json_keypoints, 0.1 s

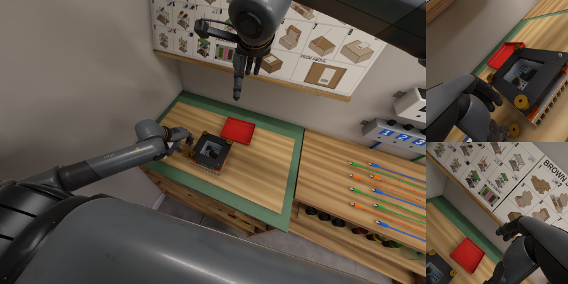R 502 50 454, 0 0 -100, 100 0 0, 96, tips 17 -13 122, 29 106 123, 6 107 125, -18 107 121. L 449 252 113, 1 -1 -100, -90 43 -1, 36, tips 17 -20 124, 26 -73 125, 6 -72 124, -13 -40 65. Base. Head 16 56. Camera 118 20 714, 54 15 -83, 28 -96 0
{"right": {"points": [502.1, 49.7, 573.8, 444.2, 49.6, 453.7, 560.2, 49.7, 453.8], "thumb": [16.8, -12.7, 121.9], "index": [29.1, 106.0, 123.5], "middle": [5.6, 107.0, 124.6], "ring": [-18.0, 106.8, 121.1]}, "left": {"points": [448.5, 253.0, 232.8, 424.1, 264.3, 112.6, 474.6, 240.0, 113.1], "thumb": [16.9, -20.2, 123.5], "index": [25.9, -73.2, 124.9], "middle": [5.6, -72.3, 124.0], "ring": [-13.1, -40.2, 65.4]}, "base": [0.0, 0.0, 0.000], "head": [0.279, 0.977]}

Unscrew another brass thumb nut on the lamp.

{"right": {"points": [502.8, 49.1, 573.6, 444.8, 49.1, 453.6, 560.8, 49.1, 453.6]}, "left": {"points": [445.0, 244.8, 241.7, 425.5, 264.5, 121.5, 463.5, 222.7, 121.8], "thumb": [17.0, -19.8, 123.5], "index": [25.8, -73.2, 125.0], "middle": [5.6, -72.4, 124.0], "ring": [-13.2, -40.2, 66.5]}, "head": [0.280, 0.977]}
